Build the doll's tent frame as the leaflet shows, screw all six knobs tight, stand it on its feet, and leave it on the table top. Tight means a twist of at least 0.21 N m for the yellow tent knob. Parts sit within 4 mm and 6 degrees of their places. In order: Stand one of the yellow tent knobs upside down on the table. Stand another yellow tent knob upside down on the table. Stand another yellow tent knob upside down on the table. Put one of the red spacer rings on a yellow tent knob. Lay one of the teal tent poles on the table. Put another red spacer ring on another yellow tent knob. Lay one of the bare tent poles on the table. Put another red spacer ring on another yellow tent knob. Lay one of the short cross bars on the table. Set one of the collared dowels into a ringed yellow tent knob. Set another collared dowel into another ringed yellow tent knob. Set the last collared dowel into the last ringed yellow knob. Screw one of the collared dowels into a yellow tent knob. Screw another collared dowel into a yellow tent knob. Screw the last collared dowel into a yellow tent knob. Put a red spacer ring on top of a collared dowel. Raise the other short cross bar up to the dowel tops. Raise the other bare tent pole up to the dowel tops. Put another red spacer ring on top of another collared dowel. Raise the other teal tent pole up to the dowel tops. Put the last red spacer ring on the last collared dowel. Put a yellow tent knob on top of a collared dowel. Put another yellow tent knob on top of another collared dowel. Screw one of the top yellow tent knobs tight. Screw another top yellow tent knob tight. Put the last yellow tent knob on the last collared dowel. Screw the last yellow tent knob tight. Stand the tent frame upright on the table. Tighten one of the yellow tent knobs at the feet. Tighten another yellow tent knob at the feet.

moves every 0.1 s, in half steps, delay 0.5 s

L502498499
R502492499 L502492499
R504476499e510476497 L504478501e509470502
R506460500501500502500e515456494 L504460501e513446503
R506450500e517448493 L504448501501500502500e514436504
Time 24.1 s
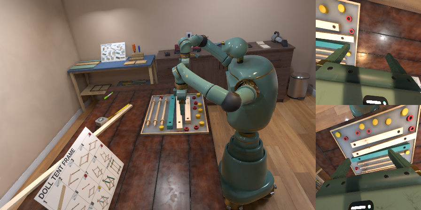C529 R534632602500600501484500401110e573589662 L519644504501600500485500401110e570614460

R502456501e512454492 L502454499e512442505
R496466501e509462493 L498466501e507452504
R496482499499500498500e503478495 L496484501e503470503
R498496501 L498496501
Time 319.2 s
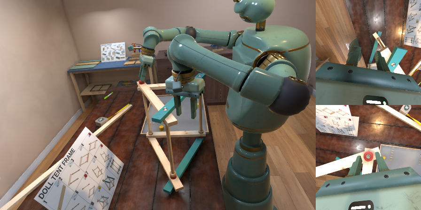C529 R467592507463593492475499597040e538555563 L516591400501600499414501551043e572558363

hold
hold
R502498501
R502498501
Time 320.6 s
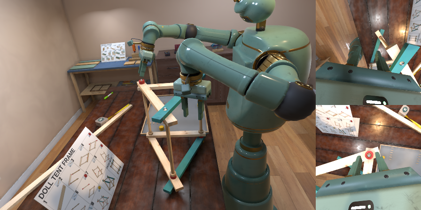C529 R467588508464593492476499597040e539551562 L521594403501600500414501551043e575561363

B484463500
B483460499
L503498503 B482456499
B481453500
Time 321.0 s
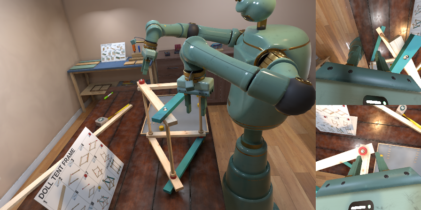C529 R471587515464593492476499597040e542551569 L525594410501600500414501551043e579561369

B480451500
B479450500
B478449500
B478449500
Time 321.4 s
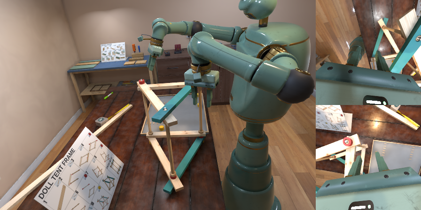C529 R479588529464593492476499597040e551551583 L533594424501600500414501551043e587561384

B479449499
B479449499
B480452500
B480454500
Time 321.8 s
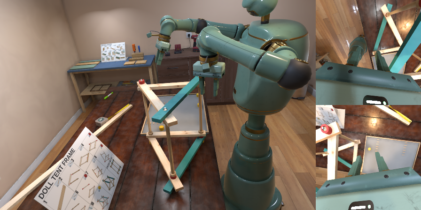C529 R490588549464593492476499597040e561551603 L544594444501600500414501551043e598561403

B482456500
B483460500
B485464500
B486468499
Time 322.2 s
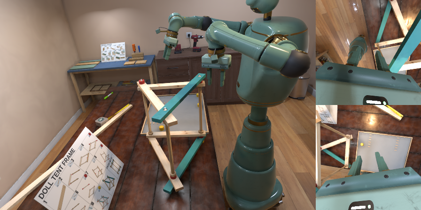C529 R502587570463593492476499597040e573551624 L555594465501600499414501552043e609561424

B488472500
B491477500
B493483500
B495488500
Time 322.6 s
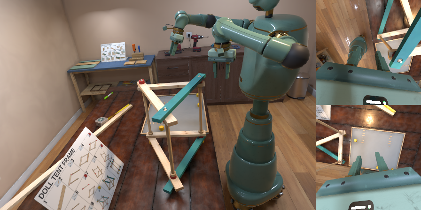C529 R512587588463593492476499597040e583551641 L566593483501600499414501552043e619561442

B497494500
hold
hold
hold
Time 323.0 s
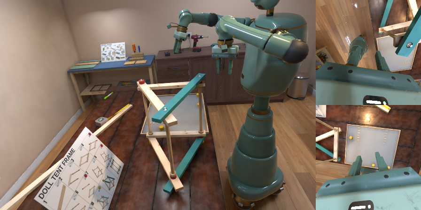C529 R518587600463593492476499597040e589551653 L572593495501600499414501552043e625561453

hold
hold
hold
hold
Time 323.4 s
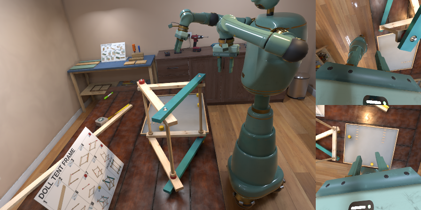C529 R520587603463593492476499597040e591551656 L574594498501600499414501552043e627561456

R514526513501498498503 L497520526500506500500
R527554530502498493500 L492542554500512500500
R536582548504496491500 L490558582500518500500
R543596556505494488500 L488568597500522500500
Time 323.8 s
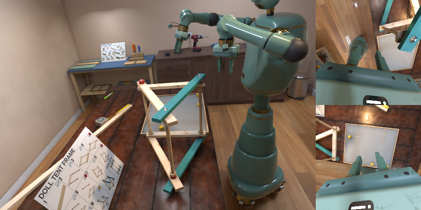C529 R520587602463593492476499597040e591551656 L574594498501600499414501552043e627561456

R549602557504494486500 L488574603500522500500
R551602554504494486500 L487576601502522501500
R550602552504494486500 L488576599502524501500
R551604554504494486500 L489576603502524499500e421516560
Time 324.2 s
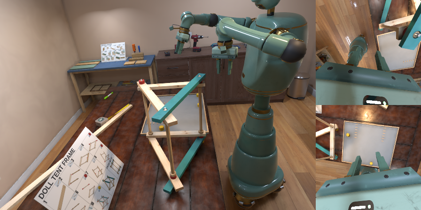C529 R523593605465594492475499597043e591554661 L573598502501600499417502555043e624561457

R551604556505494488500 L488576605502522499500e421522568
R551604556504494486500 L486578604502522501500e426528575
R551604554504494486500 L488578603502524501500
R549602555503494489500 L487576601502524501500
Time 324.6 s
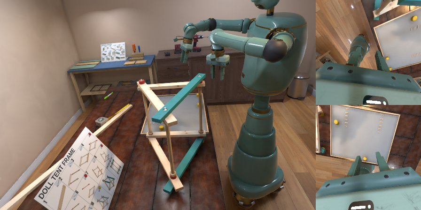C529 R532614616474596494471498596043e593564675 L570613523501600498426502568043e610562465

R549602555503496489500 L487576601502524501500
R551600554504496486500 L487576601501524502500
R549600555504494486500 L487576601501522502500
R546598552503494489500 L486578604502522501500
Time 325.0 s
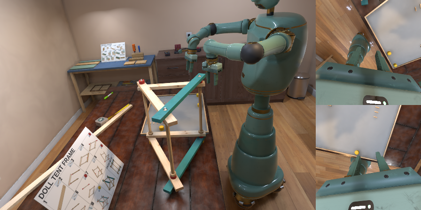C529 R543637628483598497466497594043e598575686 L567630544501600498439503579043e593566479

R536584540502496491500 L485576602502524501500
R526566526502498493500 L487576601501524502500
R515554515 L487578601501524502500
R508550506 L486578599503522503500
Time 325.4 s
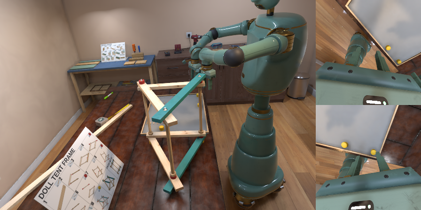C529 R554659640492600499462498593043e603585694 L564646565501600498454503589043e581575499

R503546503 L488578582503518503500
R502542501 L492580560501514502500
R501524498 L495576533501508502500
R501508498 L499566513
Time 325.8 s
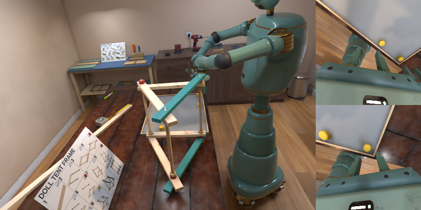C529 R561677649500600500459499591043e608593696 L560663586501600497469503595043e576586521

L501538502
R500498500 L499514498
hold
hold
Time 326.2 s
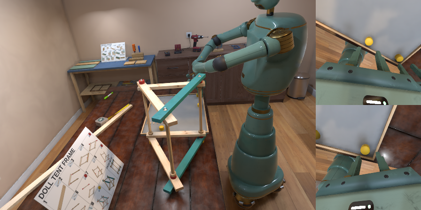C529 R562687650500600501459499591043e609599694 L558680604501600498483503598043e580597543

hold
hold
R497510488500498500500 L495510489
R493522481 L493522481
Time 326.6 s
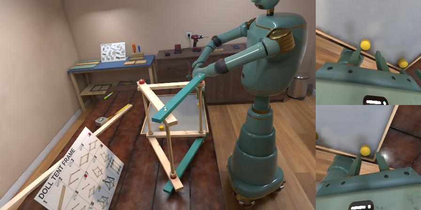C529 R562688649500600501459499591043e609600694 L557689605500600498484502599043e583603547

R494530485 L494530485
R498530492 L498530492
R502528499 L502528499
R502526499 L502526501
R502516499 L500516500
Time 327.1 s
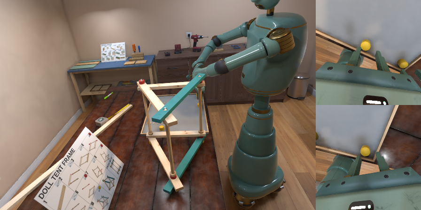C529 R562689649500600501459499591043e608600693 L557690605500600498484502599043e583603546

hold
hold
R500500500500500500460 L502498499501500502460
R500500500500500500460 L502498499501500502460
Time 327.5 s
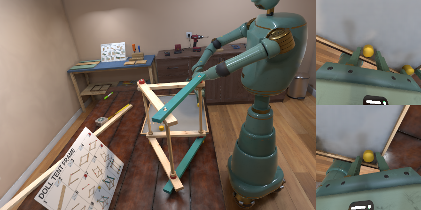C529 R561696647500600501458499591043e607604689 L556696602500600498484502599043e585607547

R502498499500500500465 L500500500500500500490
R502498499 L500500500500500500490
L502498499500500500490
hold
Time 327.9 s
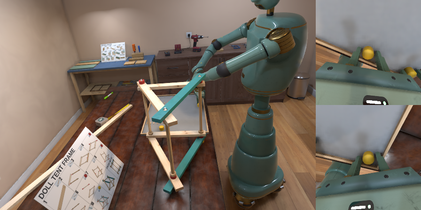C529 R561698647500600501458499591043e608606688 L556698602500600498484502599043e586608548

hold
L500500500
hold
hold
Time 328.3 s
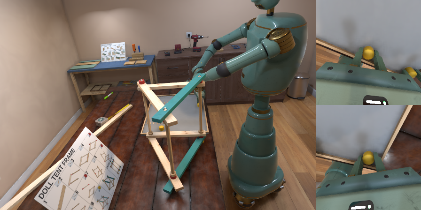C529 R561698647500600501458499591031e608606688 L556698603500600498484502599031e586608548

hold
R500470500 L502466499
R499436498500498500500 L499432496500498500500
R502406491500488500500 L493404481500486500500
R504392478500474500500 L488392464499470498500
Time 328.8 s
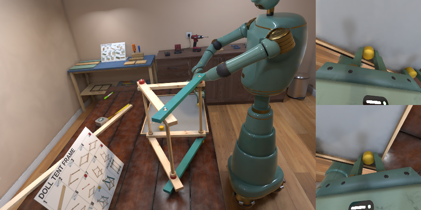C529 R561698647500600501458499591031e608606688 L556698602500600498484502599031e586608548

R506386463499454498500 L479392441499450498500
R508390448499438498500 L473400425499436498500
R508392442501430498500 L468402417501430498500
R508392440502428499500 L468402416499430498500
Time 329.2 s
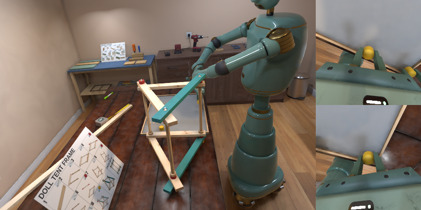C529 R561689646499600501457499590031e607602690 L556689602499600498483501598031e583604545

R508392440499428498500 L468404417499430498500
R508390442499428498500 L468402417499428498500
R508392442500430500500 L468404417499430498500
R508390442500430500500 L468402416499430498500
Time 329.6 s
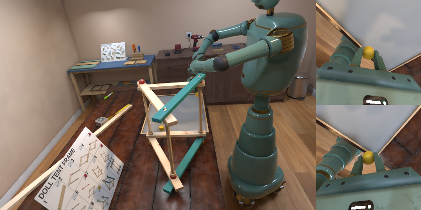C529 R562666638499600500428499569031e604588693 L551667589499600499447501585031e577591529

R508392442499430498500 L468402417499430498500
R508392442499428498500 L468402417498428501500
R508392442500428500500 L468402417498428501500
R507394442500430500500 L468404417499430498500
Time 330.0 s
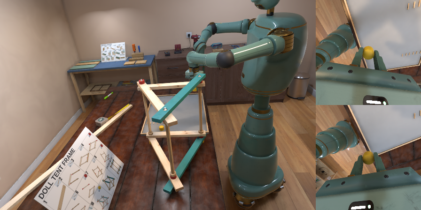C529 R563643626499600500403499524031e598573688 L544647572500600499412500547031e577581512

R507394442500430500500 L468402417499430498500
R508394442500430500500 L468404417500430500500
R509392443500430500500 L467402418500430500500
R509396443500432500500 L469404419498430501500
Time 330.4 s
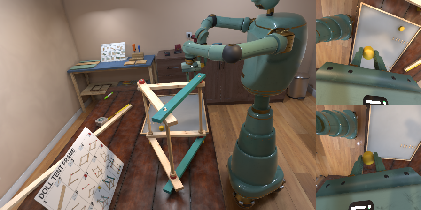C529 R565620613500600500404500472031e596557679 L537627555500600499400500498031e581571499

R507414452500442500500 L469406419498430501500
R505434465500456500500 L470406421498432501500
R503464482500476500500 L473420433500442500500
R501488496 L480438452498456501500
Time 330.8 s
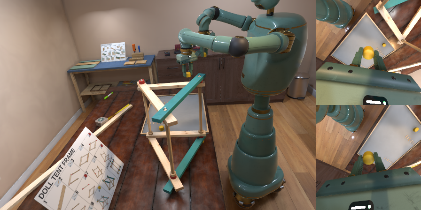C529 R566597601500600500431500428031e596542668 L530607537501600499414500448031e585561492

L489466474498474501500
L495488491
hold
L502498499
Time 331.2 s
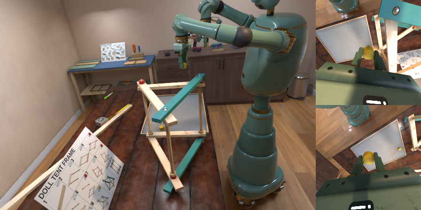C529 R567580592500600501462500407031e600531657 L524587520501600500450500413031e587550492

hold
B501503500
B502510500
B503517500
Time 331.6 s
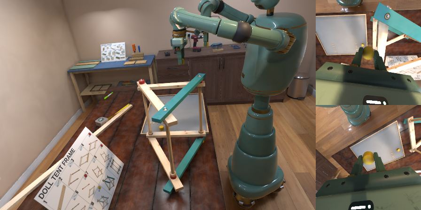C529 R567580592500600500464500407031e600531656 L522581515501600499465499406031e588546495

B504524500
B505531500
B506537500
B507542500
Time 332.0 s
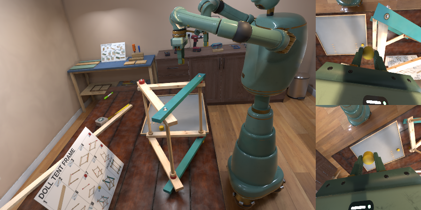C529 R567580591500600500463500407031e600531655 L522580515500600499465499406031e587546494

B508546499
B509550499
B509555500
B509556500
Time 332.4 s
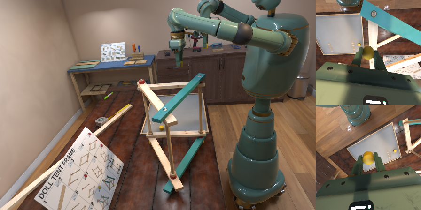C529 R564580580500600500463500407031e597531646 L518581503500600499465499407031e585546485

B510558500
B510558500
B509556500
B509554500
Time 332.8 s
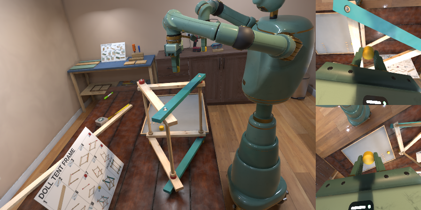C529 R558580560500600500463500407031e592531627 L512581484500600499464499407031e579546466

B509551500
B508547500
B507544500
B507539500
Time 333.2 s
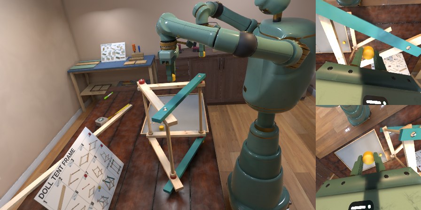C529 R551580536500600501463500407031e585531603 L506581460501600499464499407031e572546442

B506532500
B504526500
B503518500
B502511500
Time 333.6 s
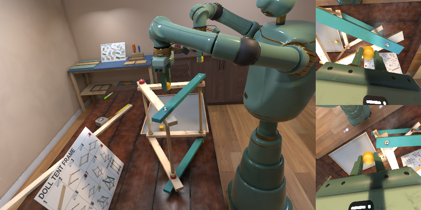C529 R545580515500600501463500407031e579531582 L500581439501600499464499407031e566546421

hold
hold
hold
hold
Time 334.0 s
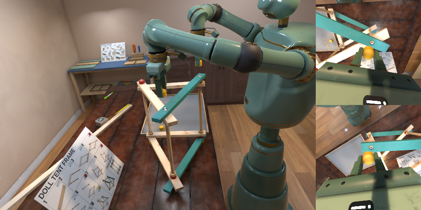C529 R541580502500600501463501407031e575531568 L496581426501600499464500407031e562546407

hold
hold
hold
hold
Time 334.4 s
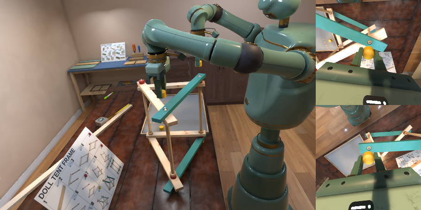C529 R541580501500600501463500407031e574531565 L495581425501600499464499407031e561546404

hold
hold
hold
R502502499 L502502499
